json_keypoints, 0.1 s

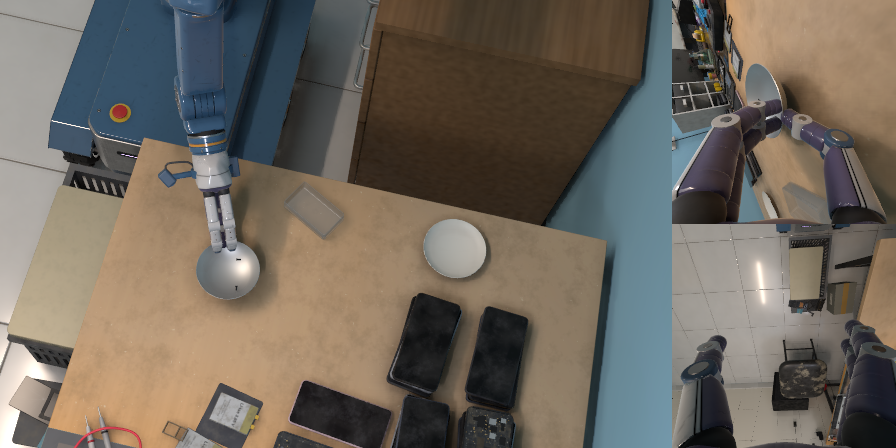R 660 -225 364, 0 0 -100, 0 100 0, 126, tips 0 -75 146, 12 74 147, -12 74 147. L 667 284 38, 73 32 -61, -55 -25 -79, 0, tips 0 5 143, 12 -9 146, -12 -9 146. Camera 1230 496 1535, -39 -3 -92, -21 98 6
{"right": {"points": [660.0, -225.1, 484.1, 659.6, -298.2, 364.1, 659.6, -152.1, 364.1], "thumb": [0.0, -74.9, 145.6], "index": [11.5, 73.6, 146.7], "middle": [-11.5, 73.6, 146.7]}, "left": {"points": [579.3, 245.7, 111.4, 661.0, 281.3, 30.5, 672.1, 286.4, 46.3], "thumb": [0.0, 5.0, 143.2], "index": [11.5, -8.7, 145.6], "middle": [-11.5, -9.4, 146.1]}}

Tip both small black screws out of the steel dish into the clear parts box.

{"right": {"points": [659.9, -225.1, 484.1, 659.8, -298.1, 364.1, 659.8, -152.0, 364.1]}, "left": {"points": [578.0, 246.1, 112.8, 659.8, 281.8, 31.9, 670.9, 286.9, 47.8], "thumb": [0.0, -22.0, 124.2], "index": [11.5, 16.2, 131.6], "middle": [-11.5, 16.8, 131.2]}}
